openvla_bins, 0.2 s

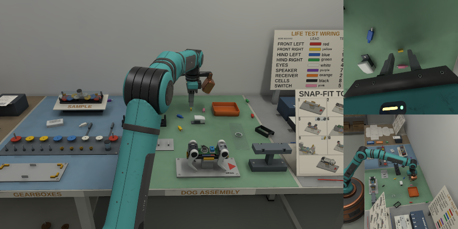R 97 -63 1286, -1 87 48, -2 -48 87, 36. Camera 616, 0 -87 -48

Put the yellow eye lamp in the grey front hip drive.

128 129 129 128 128 128 84
